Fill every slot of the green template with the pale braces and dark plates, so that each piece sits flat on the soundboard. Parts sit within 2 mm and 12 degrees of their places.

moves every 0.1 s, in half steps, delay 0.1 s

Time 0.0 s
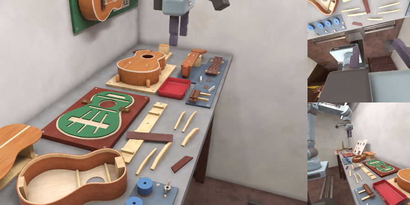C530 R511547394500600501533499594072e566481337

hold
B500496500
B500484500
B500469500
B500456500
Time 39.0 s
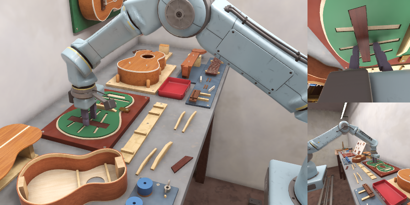C530 R451617422497600501532500595032e516527389

R504492497500498500500
R517484488500492500500
R535480477500482500500
R565482462500468500500
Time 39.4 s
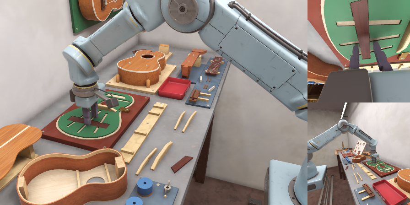C530 R454614420497600501528500596032e518525388

R590490450498456499500
R604494441499448497500
R611498436501444498500
R613500435501444498500
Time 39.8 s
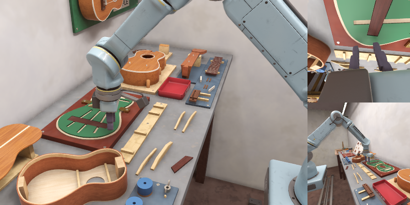C530 R473612409498600500494500600032e529510386

R615500436499444497500
R613498437498444499500
R613500437500444500500
R609502439501448498500
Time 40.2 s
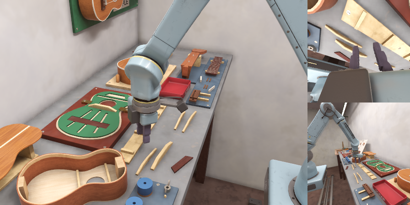C530 R498612395498600500453499588032e543497383

R596508444499452497500
R574516456499462497500
R548522474500476500500
R524522487500488500500
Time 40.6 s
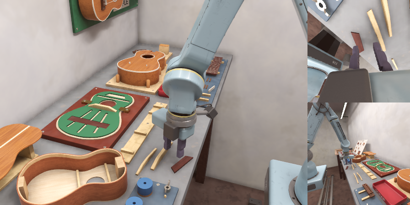C530 R517615384499600500427499569032e552491379

R509514495
hold
hold
R500500500
hold
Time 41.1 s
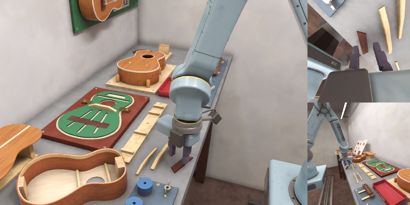C530 R519617383499600500425499566032e551492379

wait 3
R499506502
R499514502501500498500
R499520502
R499522502
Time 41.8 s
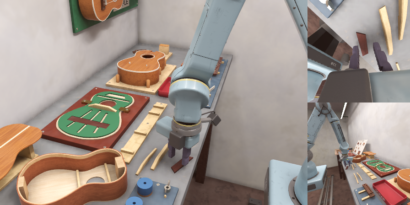C530 R519619383500600500425500566032e549493379

R501516503
R502510501
R500504500
hold
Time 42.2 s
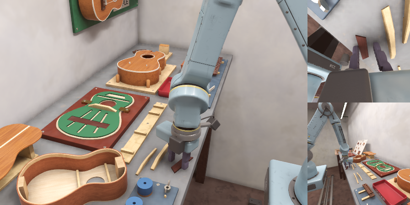C530 R519623384500600500425500566032e546495380

hold
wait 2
R500500500500500500484
hold
hold
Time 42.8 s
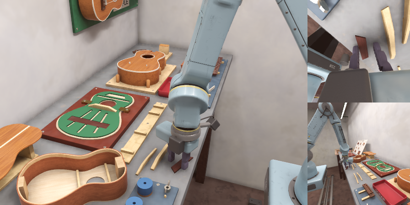C530 R519623384500600500425500566031e546495380

hold
R500500500500500500494
R497490505500502500500
R491476514500506500500
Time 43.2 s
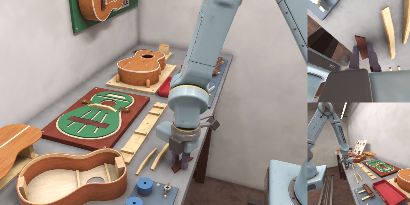C530 R519623384500600500425500566018e546495380

R477458533500514500500
R464446556500522500500
R449456578500532500500
R441476591500538500500
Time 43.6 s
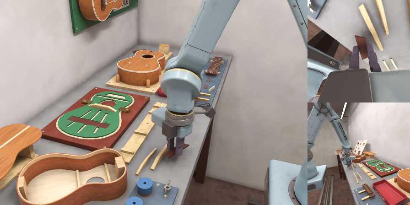C530 R514614391500600500432499574018e552492382

R436494596500538500500
R437498598500538500500
R437502598500540500500e459540534
R434502599500542500500e457544535
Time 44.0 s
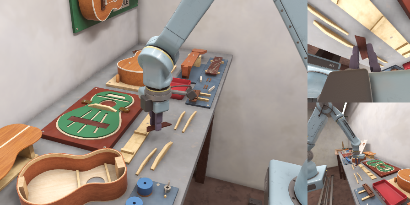C530 R501611411500600500456500590018e548497391

R437502594502538501500
R437500598502540501500
R435502598500540500500
R435502598500540500500
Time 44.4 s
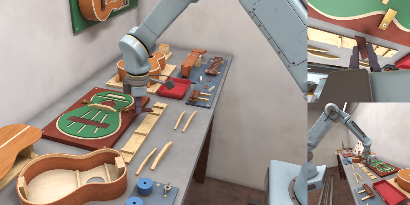C530 R487611433500600500486500599018e538507399

R437502594502538501500
R437500594502538501500
R443504586502534501500
R449508578502530501500
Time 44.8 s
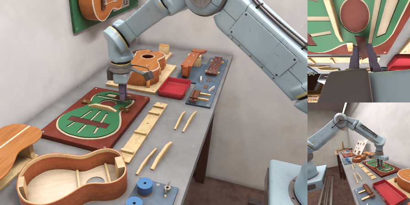C530 R473611454500600500515500599018e529523408

R462512555501522503500
R478518532501514503500
R490514515
R496510505500502500500
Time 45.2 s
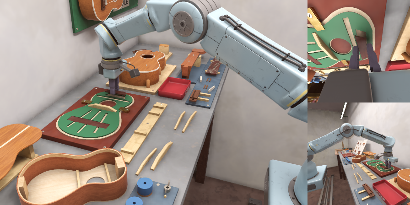C530 R465614466499600500532500595018e524539415

hold
R500502500
hold
hold
hold
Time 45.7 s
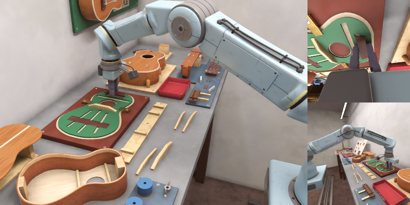C530 R464615467499600500533500594018e523541415

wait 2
R501502498
R499504497
R499504497
R498506499
R500506500502502501500
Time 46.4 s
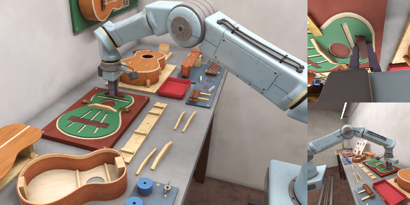C530 R464616466499600500533500594018e523541415

R500506500
hold
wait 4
R500502500500500500510
R500502500500500500508
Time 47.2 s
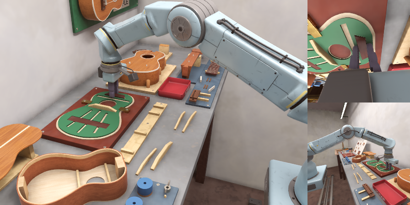C530 R464616466499600501534499594018e523541415

hold
hold
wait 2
R501498498
R504492497500502500500
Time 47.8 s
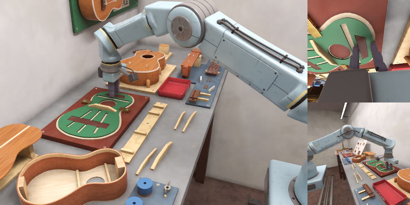C530 R464616466499600501534499594026e523541415

R516482490500512500500
R535476483500526500500
R559480475500544500500
R580490467500558500500
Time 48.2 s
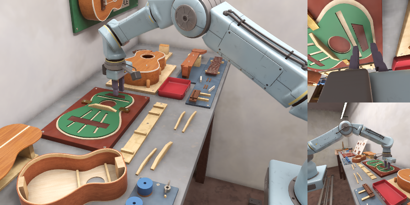C530 R469613464499600501547500588026e525534413

R595494459501570498500
R601496455499574497500
R607498454498578499500
R606498455500578500500
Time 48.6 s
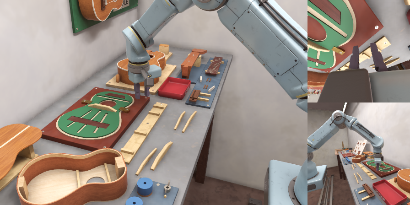C530 R491612455500600501585500552026e532517404

R607498454500578500500
R605498453498576499500
R603502456498574499500
R595506459500570500500
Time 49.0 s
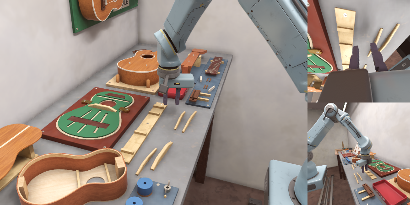C530 R514612445499600500600501497026e539505395

R573512468500554500500
R548520479498536499500
R522518491498518499500
R508512497
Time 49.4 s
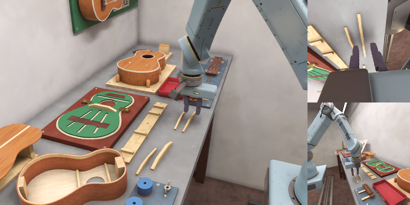C530 R528615439499600500592501462026e543500391

hold
hold
R500500500
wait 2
R501506498500500500491
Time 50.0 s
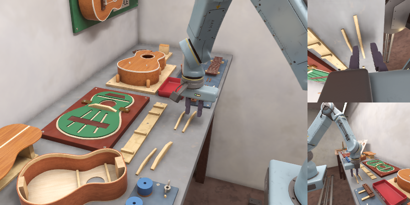C530 R528616438499600500592501461026e543501392

R501514498
R501520498500502500500
R501522498
R501518498
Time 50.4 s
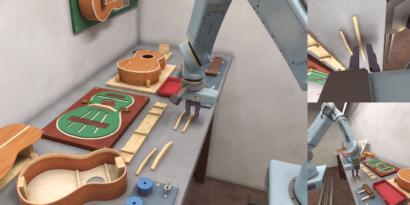C530 R528619438499600500592501460017e542502393

R503510499
R502504501
R500502500
hold
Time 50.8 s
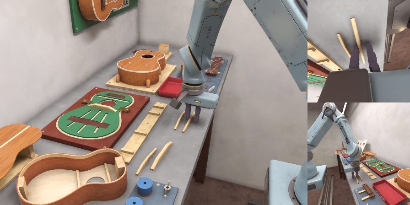C530 R529622438499600500592501460017e541503395

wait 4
R498500499
hold
hold
hold
R500500500500500500483
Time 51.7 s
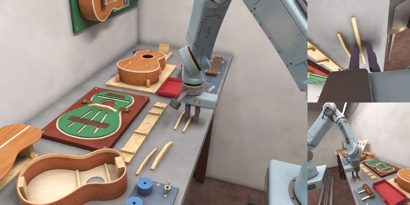C530 R528622438499600500592501460017e541503395

hold
hold
hold
hold
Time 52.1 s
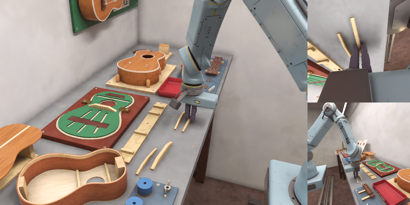C530 R528622438499600500592501460006e541503395

hold
R500494500500498500500
R498484499
R488466497500488500500
R473444496500470500500
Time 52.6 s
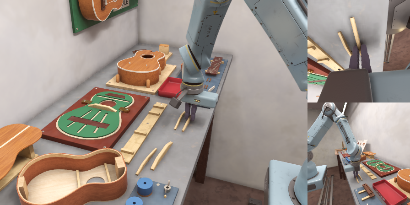C530 R528620438499600500592501461005e541503394

R457440493500450500500
R442456492500430500500e504488478
R432478489498418499500e493502492
R426492489498412499500e490510506
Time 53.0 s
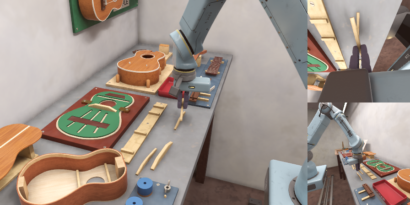C530 R520609436499600500600501496005e544498388

R426500489500410500500
R426502487500410500500
R428502488500412500500
R426500489499412502500
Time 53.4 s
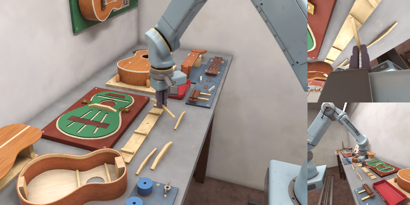C530 R504608433501600500581500559005e541501390

R428502488499414502500
R428502488500412500500
R428500488500412500500
R426500487499412502500
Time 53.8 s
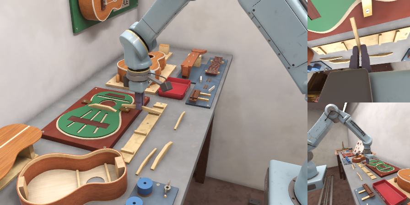C530 R488608431501600500526500597005e537506394

R428502488499412502500
R426502489499410502500
R426500489499412502500
R427500490499410502500
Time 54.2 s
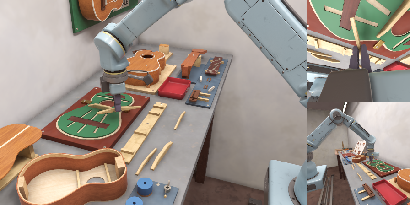C530 R471608428501600500460500592005e532513398

R433504488500416500500
R437508488500424500500
R452516490499440502500
R469526496499462502500
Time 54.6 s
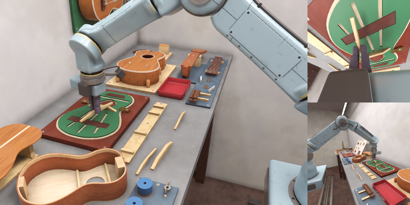C530 R457609425500600501414500551005e526523402

R485528499499480502500
R495520497
R500510500
hold
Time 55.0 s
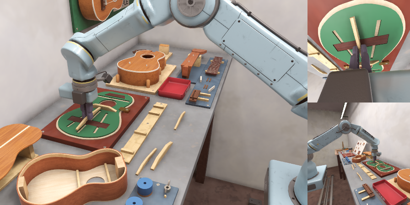C530 R452614425499600500406499533005e523528403

hold
hold
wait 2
R500502500
R502504501
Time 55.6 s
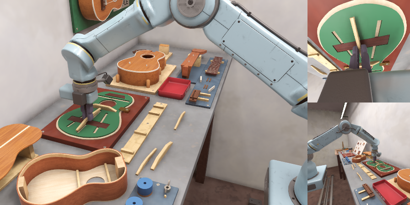C530 R452614425499600500406499533005e523528404

R502506501
R502508501
R500508500
R500506500
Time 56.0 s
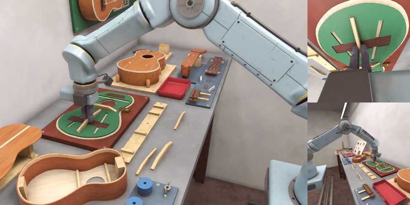C530 R452616425499600500406499533005e522529404

hold
hold
hold
R500500500500500500511
hold
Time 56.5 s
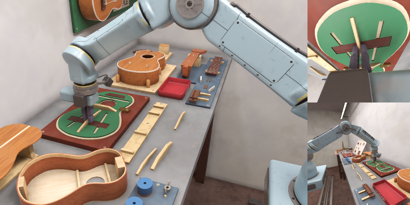C530 R452616425499600500406499533005e522529404

hold
hold
hold
hold
R501496498
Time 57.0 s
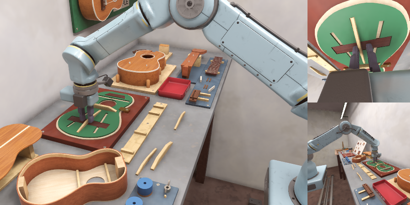C530 R452616425499600500406499533017e522529404

R504490497
R507478495
R514468489
R533472469500502500500
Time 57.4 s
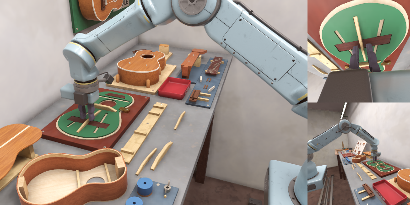C530 R454613424499600500406499533017e523527403

R556486447500504500500
R579494429500504500500
R594496416500506500500
R598498412500506500500
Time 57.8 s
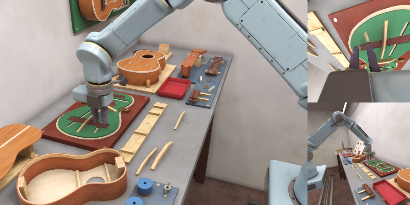C530 R467610412499600500407499536017e531514398

R600500408499506497500
R595504413499506497500
R586510422
R567520439500504500500
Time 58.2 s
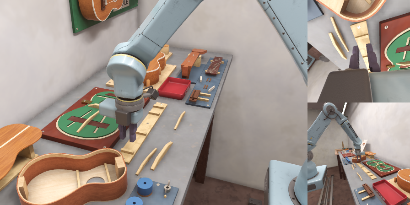C530 R488611393499600500408499540017e541500388

R544528459
R520526481
R508516493
R502508501
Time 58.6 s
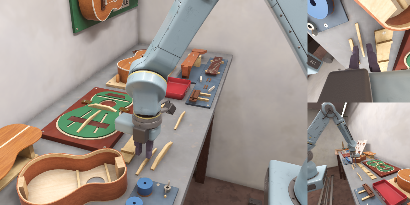C530 R497616385499600500409499541017e543498383

hold
hold
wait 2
R499506502
R499514502
